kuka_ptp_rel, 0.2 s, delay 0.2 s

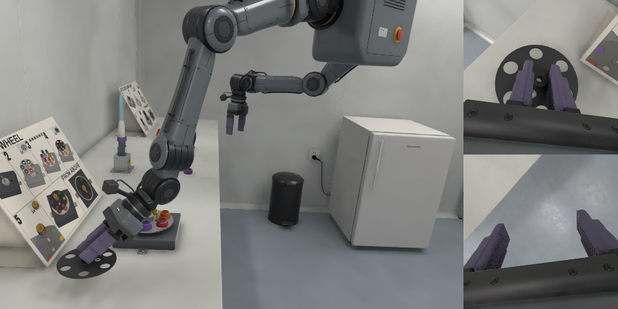R joints 35 -13 -16 54 -73 -90 -105, 515 25 164, 1 2 -100, 32 -95 -2, 94. L joints -3 78 -89 65 13 -37 -14, 74 846 75, 15 77 -62, 98 -20 -1, 23. Torso joints 594. Base. Camera -610 1079 513, 70 -65 -29, -66 -75 7

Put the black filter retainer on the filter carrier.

R: PTP_REL {A1 0.04, A2 0.01, A3 -0.08, A4 -0.05, A5 0.08, A6 0.08, A7 -0.02}
L: PTP_REL {A1 0.98, A2 2.52, A3 0.85, A4 9.00, A5 2.05, A6 -5.48, A7 -5.16}
L: GRIP(0.0)
